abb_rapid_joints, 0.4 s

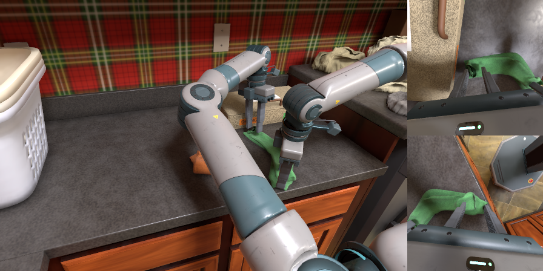R joints 128 -2 -99 106 -62 77 39, 424 120 27, 13 -7 -99, -88 46 -15, 56. L joints 110 21 -96 69 114 -98 -12, 682 121 39, -11 -6 -99, -87 -48 12, 40. Torso joints 509. Base. Camera -70 442 524, 82 -14 -55, -15 -99 2
T_ROB_R: MoveAbsJ [127.9,-2.5,-99.3,105.7,-62.0,77.1,38.8], vmax, fine, tool0;
T_ROB_R: g_MoveTo 55.6;
T_ROB_L: MoveAbsJ [109.5,21.0,-96.4,69.2,113.6,-98.5,-12.0], vmax, fine, tool0;
T_ROB_L: g_MoveTo 39.5;
Set_torso [509.1];
Set_base [0.0,0.0,0.0];

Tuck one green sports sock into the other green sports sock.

T_ROB_R: MoveAbsJ [125.4,-2.5,-99.0,106.1,-61.3,74.9,39.7], vmax, fine, tool0;
T_ROB_L: MoveAbsJ [114.5,23.2,-97.4,66.4,110.4,-101.2,-17.9], vmax, fine, tool0;
